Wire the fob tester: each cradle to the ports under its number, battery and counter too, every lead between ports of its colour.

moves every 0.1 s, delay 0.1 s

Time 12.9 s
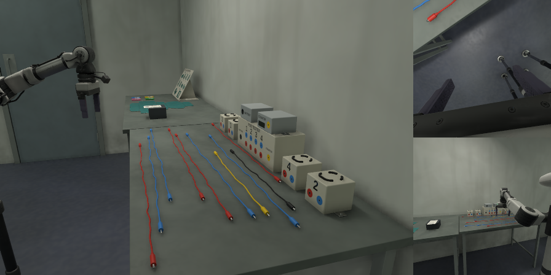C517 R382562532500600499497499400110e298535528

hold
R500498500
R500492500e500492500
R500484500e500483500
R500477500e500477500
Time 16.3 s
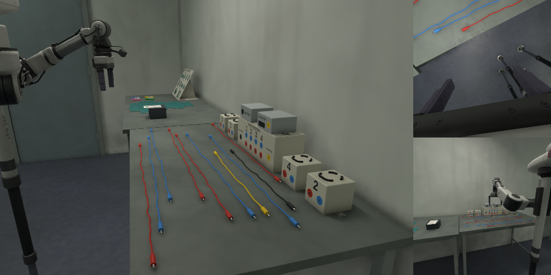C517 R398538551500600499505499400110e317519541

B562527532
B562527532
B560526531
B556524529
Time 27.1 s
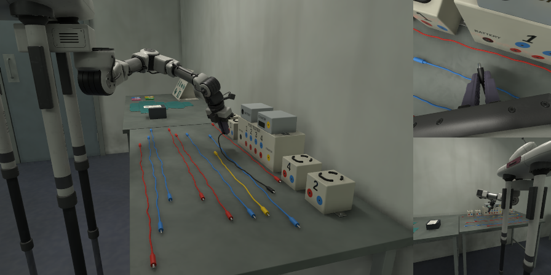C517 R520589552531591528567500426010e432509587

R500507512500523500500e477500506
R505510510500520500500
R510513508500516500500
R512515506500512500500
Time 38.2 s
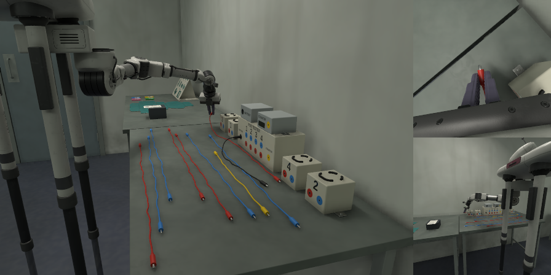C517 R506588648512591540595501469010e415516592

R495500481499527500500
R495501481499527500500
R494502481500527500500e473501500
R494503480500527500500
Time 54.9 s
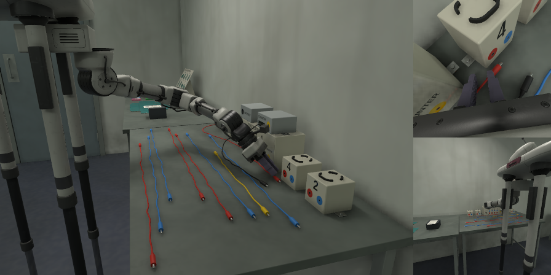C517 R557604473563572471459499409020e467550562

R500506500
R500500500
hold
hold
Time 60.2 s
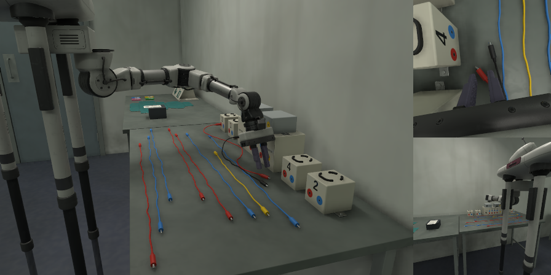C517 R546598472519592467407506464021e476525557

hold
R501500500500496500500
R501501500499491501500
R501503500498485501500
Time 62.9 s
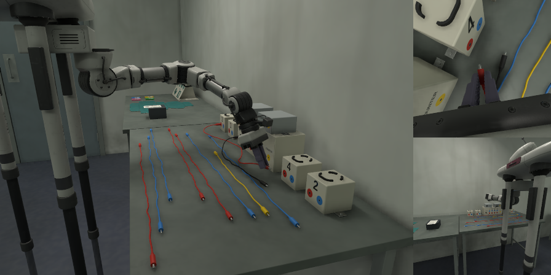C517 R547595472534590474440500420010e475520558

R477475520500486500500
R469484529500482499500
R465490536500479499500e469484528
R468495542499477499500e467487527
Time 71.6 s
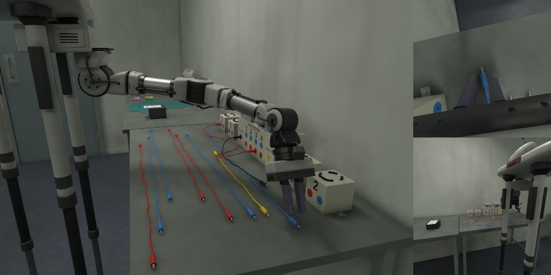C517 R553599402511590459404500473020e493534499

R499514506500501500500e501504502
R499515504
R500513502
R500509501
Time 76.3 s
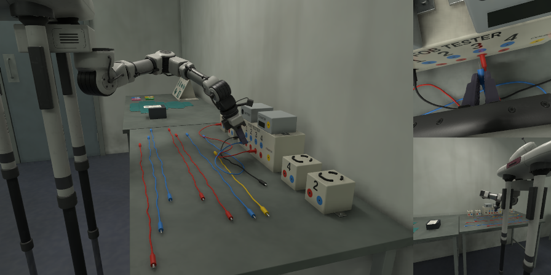C517 R536590518542590510525500403010e453511577

hold
R503500499
R507499499
R510499499
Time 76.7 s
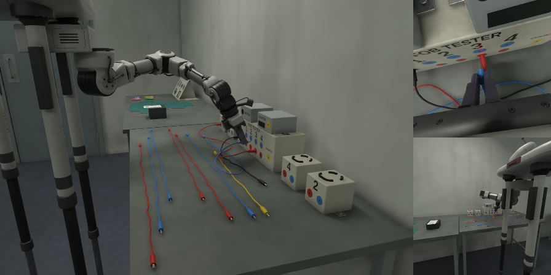C517 R537590518542590510524500403010e454511576

R510500500
R509500501
R509500502
R509500502
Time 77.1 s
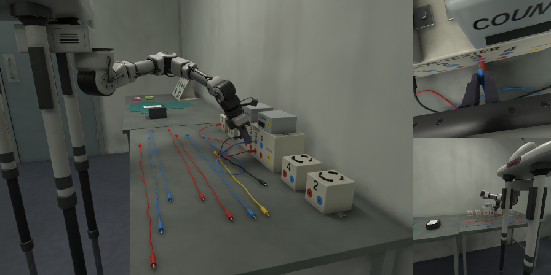C517 R541590518542590510524500403010e456512575

R509500502
R509500503
R510500503e504499497
R511500503e504499497
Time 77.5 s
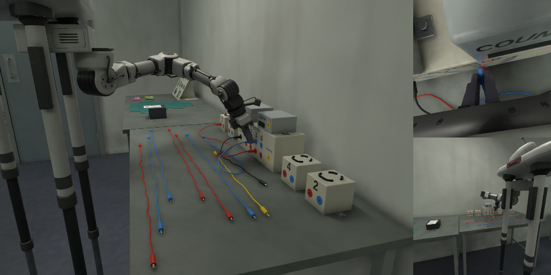C517 R543590519541591510525500403010e457513574

R511500503e504500497
R511500503
hold
hold
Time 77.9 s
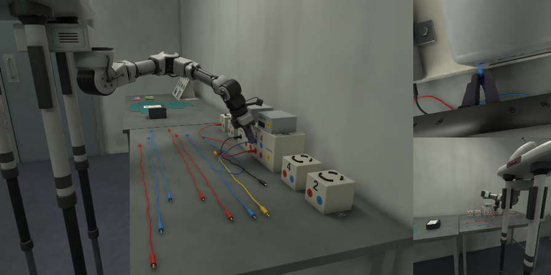C517 R545590519540591510525500403010e458512573

R503500501
R500500500
R499499500
R499499500
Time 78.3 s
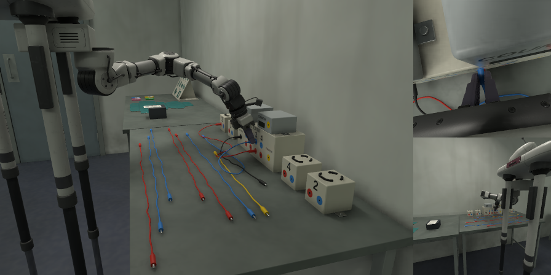C517 R545590519541590510524500403010e458512574

hold
hold
R499499500500500500510
hold
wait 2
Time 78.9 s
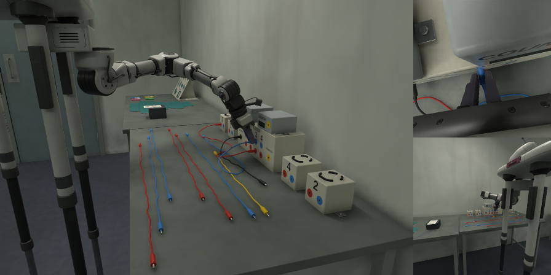C517 R544590519542590510524500403019e458512574

hold
hold
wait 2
R496496499500499500500
R492492497500498500500
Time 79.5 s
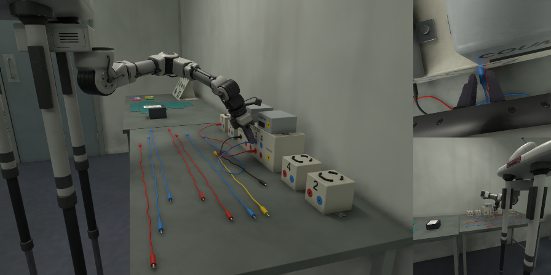C517 R544589519542590510525500403020e457512574

R485485496500497500500
R479479497500495500500e491482502
R474476502500492500500
R470478510500488501500
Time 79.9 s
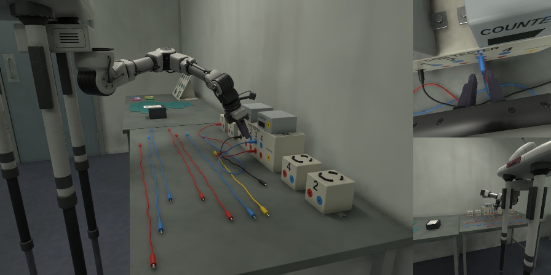C517 R537582518541590513531500405020e455508575

R469484524500483501500
R469491536500479500500e471487513
R469497546500476500500e468491514
R469500553500474500500e466493513
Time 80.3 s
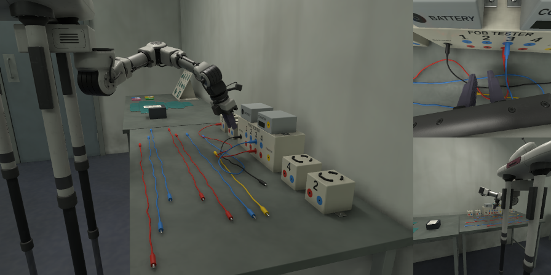C517 R524576529536590523555500416020e445501580

R470502556500473501500e465496513
R471504557500472501500e467498511
R473506556500472500500e470500509
R475508557500473500500e473501507
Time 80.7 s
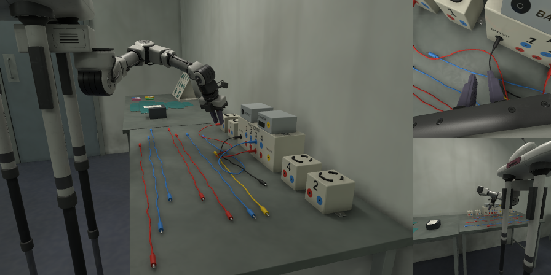C517 R510578557522591536586500449020e426500586

R477509557500473500500e475504507
R478511557500473501500e480507506
R479513554500474501500e484509505
R481515549501475500500e489510504
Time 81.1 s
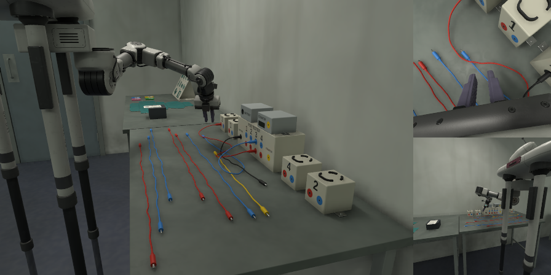C517 R501582578507591541598500482020e419501589

R485519539501478500500e496511503
R489524528500482500500
R494526516500486500500
R497525506501490500500
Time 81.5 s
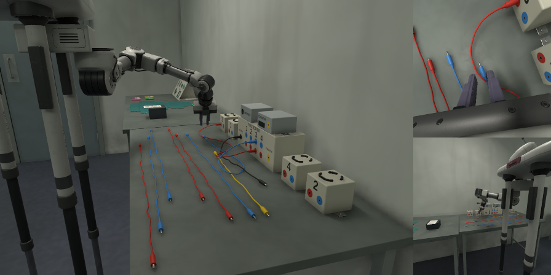C517 R495591593494591542599501513020e416507590

R500519501501494500500
R500512500500497500500
R500506500500499500500
hold
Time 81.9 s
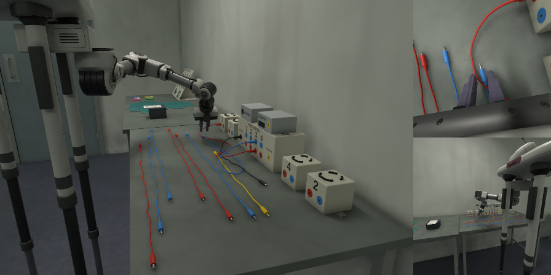C517 R495598594490590542598501521020e419513591

hold
hold
R501499495
R502500488500500500497e505497499
R504500479e510498498
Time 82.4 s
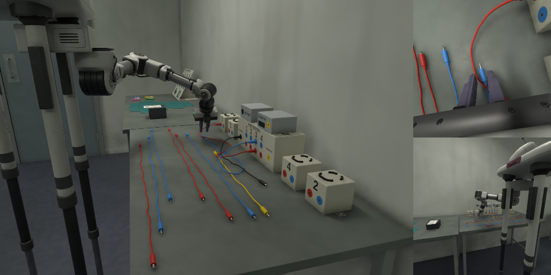C517 R495598593490590542598501521020e419513591

R506500472e512500498
R507500468e516503497
R506500469500500500497e515503497
R504501476e512500497
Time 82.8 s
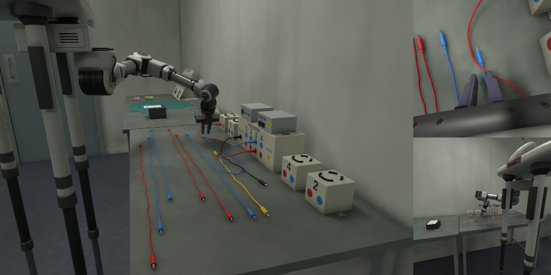C517 R498598581491590542598500521014e426513589

R503500485e508500498
R502500493
hold
hold
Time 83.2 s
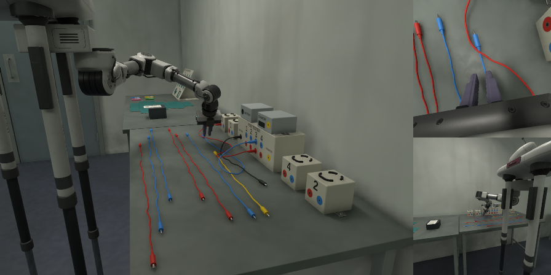C517 R499598575491590542598500521014e428514589

hold
R500501500
R501503500500498500500
R502505501500497500500
R502506501500497500500
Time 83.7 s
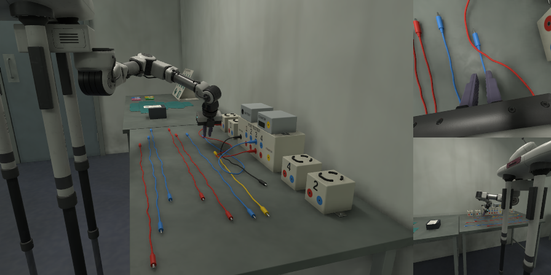C517 R499599575490590542597500523014e429514589

R502505500500497500500
R502505500499497500500
R502506500499497500500
R502506501500496500500
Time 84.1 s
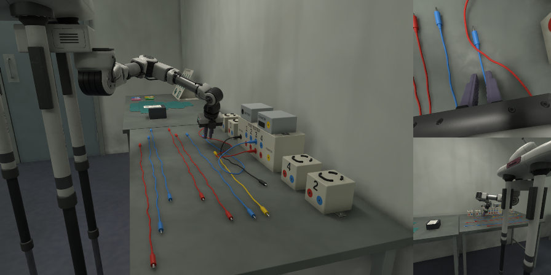C517 R500602575488591540596501528014e431517588

R501505501
R501505500500498500500
R501506500
R500506500
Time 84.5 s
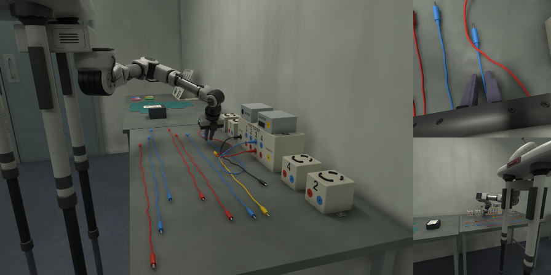C517 R500604575486591540595501531014e432519588

R500506500
R500505500
R500505500
R500504500
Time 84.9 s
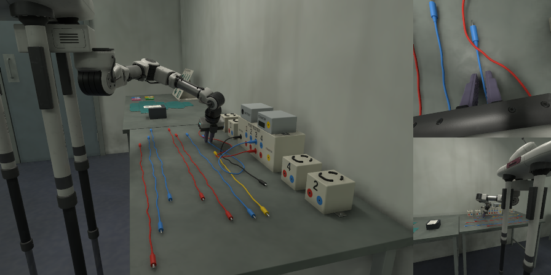C517 R500606575486591540595501531014e432520588

R500500500
hold
hold
hold
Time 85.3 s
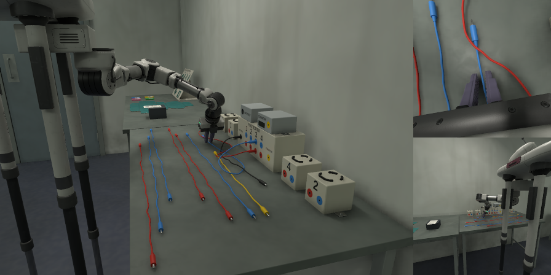C517 R500606575486591540595501531014e432520588

hold
hold
R500500500500500500486
hold
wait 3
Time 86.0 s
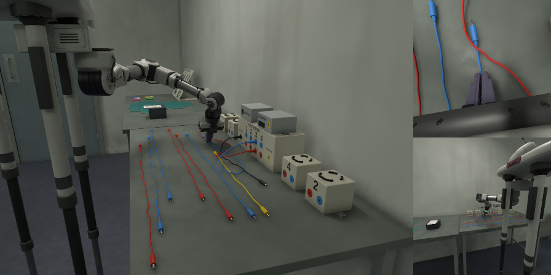C517 R500606575486591540595501531002e432520588

hold
R500498500
R500495499
R501492496
R503491492
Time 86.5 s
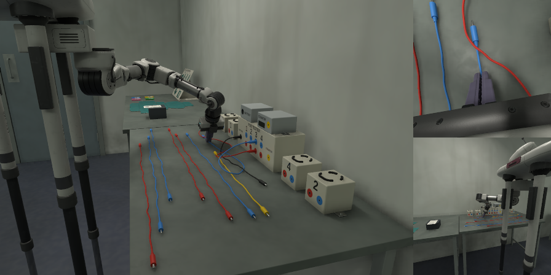C517 R500605575486591540595501531002e432520588

R505491484
R507493477
R509495471e519499493
R510497467e524499490
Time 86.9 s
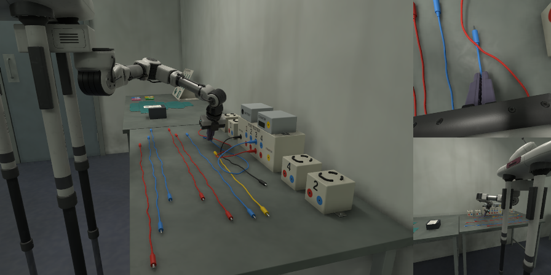C517 R502602569486591540595501531002e435519587

R510500469
R508504473
R506506481
R504507488
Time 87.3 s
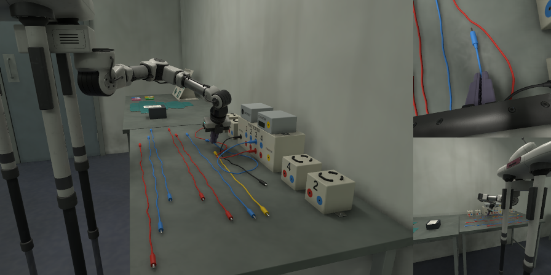C517 R506602555486591540595501531002e446521582

R502507494
R501506498500500500518
R500504500
hold
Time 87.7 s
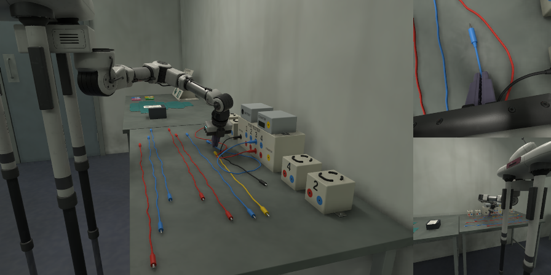C517 R507605553486590540595501531002e447523581

hold
hold
hold
hold
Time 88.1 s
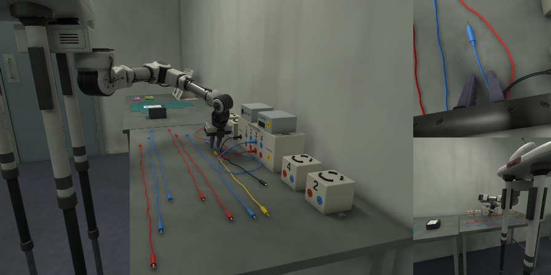C517 R507605553486590540595501531020e447523582

hold
hold
hold
R500494500
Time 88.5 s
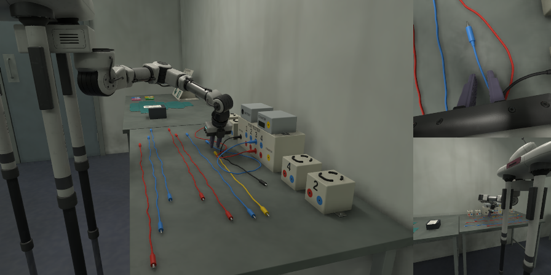C517 R507605553486590540595501531020e447523582

R500488500
R499480502500501500500
R497475506e491482504
R493474516500503500500e483480507
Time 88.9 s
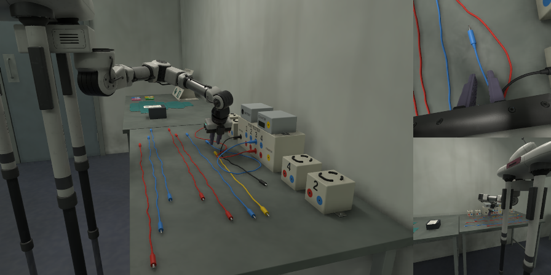C517 R507600553486590540595501531020e446521582

R489477526500504501500e475482510
R485489534500505501500e470488511
R485501537500505500500e468493511
R487511531501505500500
